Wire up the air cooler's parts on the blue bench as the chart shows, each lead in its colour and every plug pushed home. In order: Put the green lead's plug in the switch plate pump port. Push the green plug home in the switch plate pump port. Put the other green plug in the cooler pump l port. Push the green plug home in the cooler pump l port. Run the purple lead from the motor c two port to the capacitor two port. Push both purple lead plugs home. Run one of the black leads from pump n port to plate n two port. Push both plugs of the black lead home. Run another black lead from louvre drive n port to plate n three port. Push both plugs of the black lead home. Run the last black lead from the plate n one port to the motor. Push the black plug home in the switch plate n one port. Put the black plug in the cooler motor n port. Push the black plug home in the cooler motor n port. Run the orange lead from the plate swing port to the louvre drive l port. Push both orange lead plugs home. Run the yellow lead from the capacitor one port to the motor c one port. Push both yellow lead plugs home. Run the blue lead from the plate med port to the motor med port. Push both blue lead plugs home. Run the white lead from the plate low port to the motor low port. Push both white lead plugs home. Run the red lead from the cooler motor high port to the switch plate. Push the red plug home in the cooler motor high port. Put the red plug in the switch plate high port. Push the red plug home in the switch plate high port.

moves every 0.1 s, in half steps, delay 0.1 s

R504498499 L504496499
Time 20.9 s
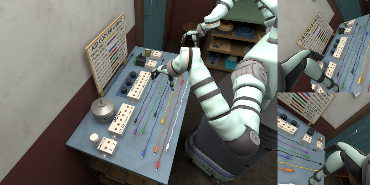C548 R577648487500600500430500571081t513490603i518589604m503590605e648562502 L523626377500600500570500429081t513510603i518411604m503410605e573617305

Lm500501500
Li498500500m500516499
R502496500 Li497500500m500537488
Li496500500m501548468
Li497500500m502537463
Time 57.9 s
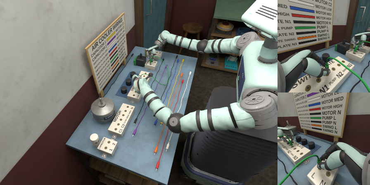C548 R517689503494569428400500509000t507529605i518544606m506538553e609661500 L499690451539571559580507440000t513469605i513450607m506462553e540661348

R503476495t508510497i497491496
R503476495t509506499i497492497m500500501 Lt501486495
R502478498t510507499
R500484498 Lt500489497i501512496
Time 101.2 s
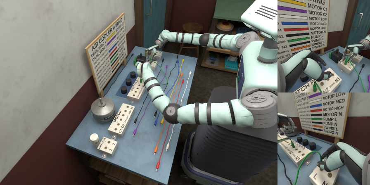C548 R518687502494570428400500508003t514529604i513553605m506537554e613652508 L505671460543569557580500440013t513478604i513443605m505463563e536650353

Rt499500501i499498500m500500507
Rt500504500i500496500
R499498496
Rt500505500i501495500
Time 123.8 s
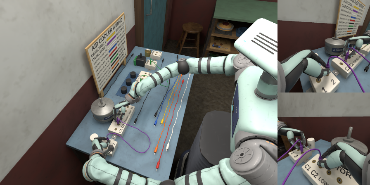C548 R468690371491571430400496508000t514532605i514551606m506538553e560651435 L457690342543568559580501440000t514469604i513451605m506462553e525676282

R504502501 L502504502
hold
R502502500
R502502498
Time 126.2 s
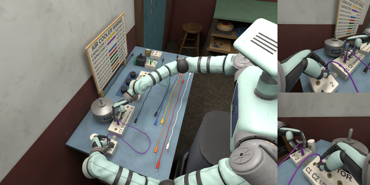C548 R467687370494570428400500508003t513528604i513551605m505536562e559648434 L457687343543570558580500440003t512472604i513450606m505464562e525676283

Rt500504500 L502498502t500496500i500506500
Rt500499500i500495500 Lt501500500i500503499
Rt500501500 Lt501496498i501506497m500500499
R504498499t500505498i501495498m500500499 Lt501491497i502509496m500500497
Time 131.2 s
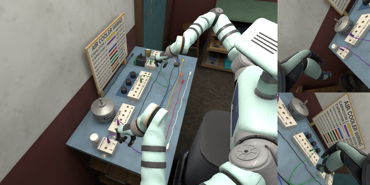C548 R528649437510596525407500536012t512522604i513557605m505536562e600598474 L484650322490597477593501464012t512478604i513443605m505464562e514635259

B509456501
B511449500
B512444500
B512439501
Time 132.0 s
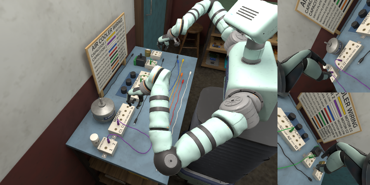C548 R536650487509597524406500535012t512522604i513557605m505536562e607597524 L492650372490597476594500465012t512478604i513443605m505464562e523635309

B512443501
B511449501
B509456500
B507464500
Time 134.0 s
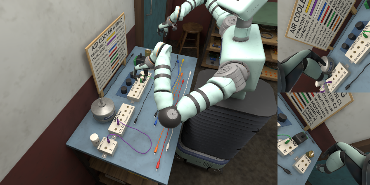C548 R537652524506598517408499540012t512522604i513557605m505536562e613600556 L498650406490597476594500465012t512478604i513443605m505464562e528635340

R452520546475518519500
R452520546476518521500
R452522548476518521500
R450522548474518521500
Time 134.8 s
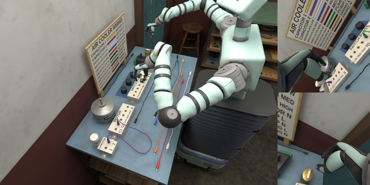C548 R513663543478596481423496564012t512522604i513557605m505536562e612612559 L498650406490597476594500465012t512478604i513443605m505464562e528635339

R449548532481514518500
R450554526481514518500e463546489
R451560522483514516500e458548484
R456562517486512513500
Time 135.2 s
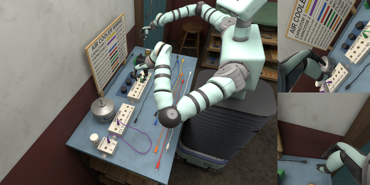C548 R500675551463587468432498574012t512522604i513557605m505536562e604624556 L498650406490597476594500465012t512478604i513443605m505464562e528635339

R464560513490510510500
R476558511493506507500
R483554505
R490540502
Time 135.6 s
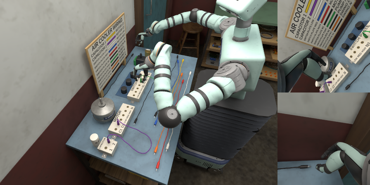C548 R492688554456582464436500577012t512522604i513557605m505536562e598633552 L498650406490597476594500465012t512478604i513443605m505464562e528635339

R496524501
hold
R502500498
hold
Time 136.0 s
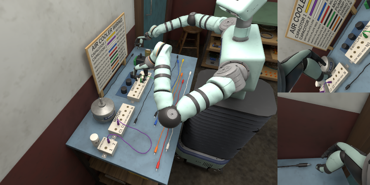C548 R491693555456582464437500577012t512522604i513557605m505536562e597636551 L498650406490597476594500465012t512478604i513443605m505464562e528635339

hold
R498500490
R490504482500498500500
R482510471500494500500
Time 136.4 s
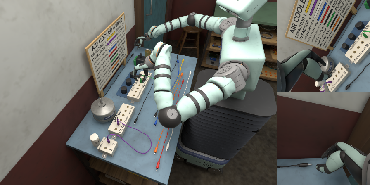C548 R490694553456582464437500577012t512522604i513557605m505536562e596636551 L498650406490597476594500465012t512478604i513443605m505464562e528635339

R476514462500492500500
R476516460500492500500
R478516461500490502500
R484518470500488502500
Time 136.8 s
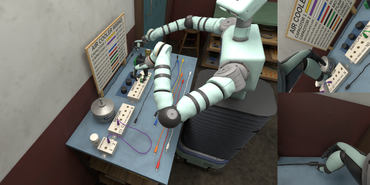C548 R485698545458582461432500573012t512522604i513557605m505536562e591639547 L498650406490597476594500465012t512478604i513443605m505464562e528635339

R491518483500490500500e476506480
R497516493500494500500e483504485
R502514498e489508488
R504510499
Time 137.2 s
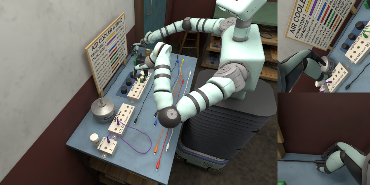C548 R483703542461582458427500569012t512522604i513557605m505536562e587641543 L498650406490597476594500465012t512478604i513443605m505464562e528635339

R506504499
R506502497
hold
hold
Rt499504500i500495500
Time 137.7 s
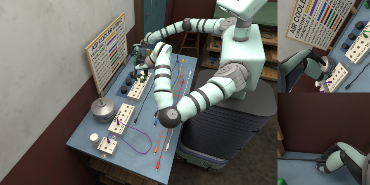C548 R483704542460582458427500569011t513523604i513557605m505536562e587642542 L498650406490597476594500465012t512478604i513443605m505464562e528635339

hold
Ri500495500
Rt499504500i500494500
R504502499t499504500i500494500
Rt499504500i500493500
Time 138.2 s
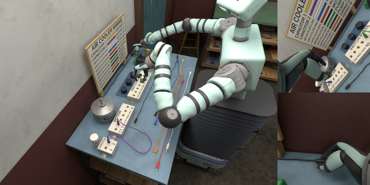C548 R483704542460582458427500569006t513526604i513553606m505536562e587642542 L498650406490597476594500465012t512478604i513443605m505464562e528635340

Rt500505500i501492499
Rt500502499i501494498
Rt500507498i501490497m500500499
Rt500511496i502487495m501500497
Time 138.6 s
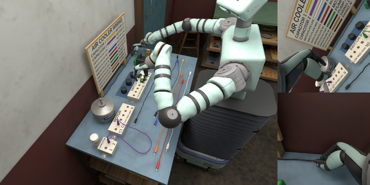C548 R483703543460582458427500569002t513528605i513550607m505536562e587642542 L498650406490597476594500465012t512478604i513443605m505464562e528635340

Rt500513495i502486494
R504504497t500514495i502486495m500500497
Rm500500497
hold
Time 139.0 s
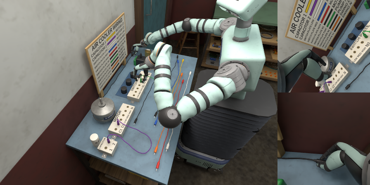C548 R483704542460582458427500569001t514529604i513548605m505536559e586642542 L498650406490597476594501465012t512478604i513443605m505464562e528635340

R504504497
Rm500500497
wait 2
Rm500500498
hold
R504500497
R504494497m500501499
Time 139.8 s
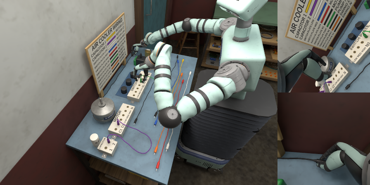C548 R483704542460582458427500569001t514529604i513548606m505537554e586642542 L498650406490597476594500465012t512478604i513443605m505464562e528635340

R504484497
R506472497502498500500t500512496i502489496m500501499
R510470500507492497500t500508498i501493498
R513476506513486491500t500507498i501494498
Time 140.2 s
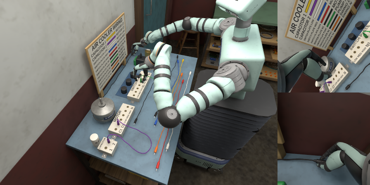C548 R483700542462583459426499568001t513529604i513548606m505538553e587640544 L497650406490597476594500465012t512478604i513443605m505464562e528635339

R518480519518482486500m500500501
R525486534520480486500
R527486544522478486500
R530488547522476486500
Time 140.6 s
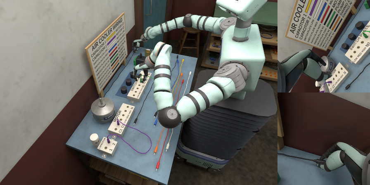C548 R488697550477592468416498555002t513528604i513548606m505538554e589635546 L498650406490597476594500465012t512478604i513443605m505464562e528635339

R527492544522478486500i501493498m500499501
R523498534522480486500
R517506523518482488500t501509498i502492498
R508514511511488492500t501510497i502491497m500500499
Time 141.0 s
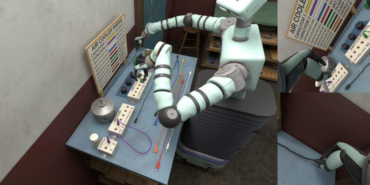C548 R492697558489597479409499542002t513528604i513549606m505537555e589635546 L498650406490597476594500465012t512478604i513443605m505464562e528635339

R504518501506496497500t501511496i502489496m500501499
R504514499t501512496i501488495m500501498
R504506499502500500500t500508497i500492497
Rt501507498i501494498m499500500
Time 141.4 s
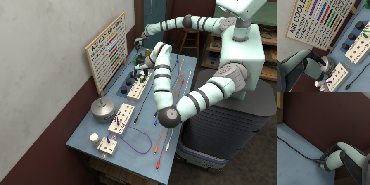C548 R493701559493598483408500539001t513529604i513548606m506538553e588637545 L498650406490597476594500465012t512478604i513443605m505464562e528635339

Rm500500501
hold
Rt500507498
hold
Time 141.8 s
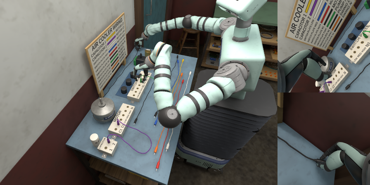C548 R493701559493598483408500539002t513529604i514549606m505538554e588637544 L498650406490597476594500465012t512478604i513443605m505464562e528635339

hold
R503496495
hold
hold
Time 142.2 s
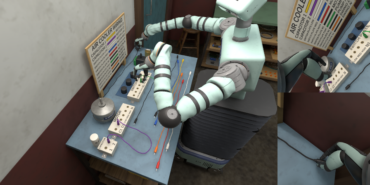C548 R493701559493598483408500539002t513529604i514549606m506538554e588637545 L498650406490597476594500465012t512478604i513443605m505464562e528635339

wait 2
Rt500504499i500497499
Rt499500500i500499500
Rt500499500i500501500
Rt500498500i500501500
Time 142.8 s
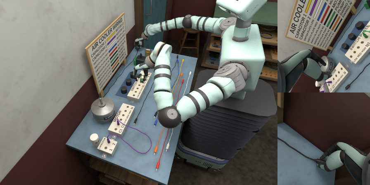C548 R493702559493598483408500539004t513527605i514550606m506538554e588637545 L498650406490597476594500465012t512478604i513443605m505464562e528635339

Rt500498500i500502500
Rt501497500i500503500
Rt500495500i499507500m500500502
Rt500496500i499506499m500499505
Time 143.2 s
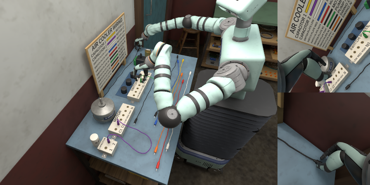C548 R493702559493598483408500539007t513525605i514552606m506538554e588637545 L498650406490597476594500465012t512478604i513443605m505464562e528635339

Rm500499505
Rm500500503
Rm500500502
Rm500500502
hold
Rm500500502
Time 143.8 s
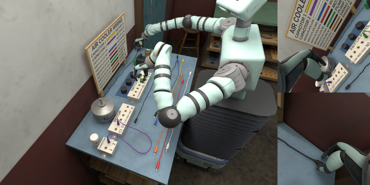C548 R493702559493598483408500539012t513522605i513557605m506537560e588637545 L498650406490597476594500465012t512478604i513443605m505464562e528635339

R502490498i500499500
R501480496
R503472493504500499500m500500501
R505468493509498496500
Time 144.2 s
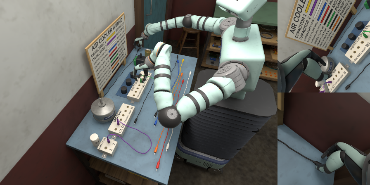C548 R493699559493598483408500539012t513522605i513557605m506537562e588636545 L498650406491597476594500465012t512478604i513443605m505464562e528635339

R506466491519496494500
R508470490529494490500
R510474490535492489500e489464496
R510474490535492489500
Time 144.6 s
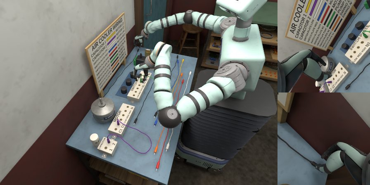C548 R494693558498600500406498535012t513522605i513556605m506537562e588630547 L498650406490597476594500465012t512478604i513443605m505464562e528635339

R511474492535494489500
R513476491536494487500
R510478490536492487500
R506484491535492489500
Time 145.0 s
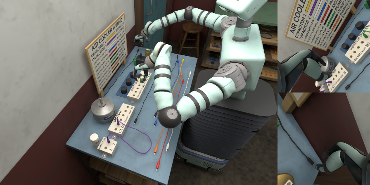C548 R496689557506596527404497529012t513522605i513556605m506537562e587623546 L498650406490597476594500465012t512478604i513443605m505464562e528635339

R505492493535492489500
R505498493535492489500
R503504493537494489500
R501506496535494489500
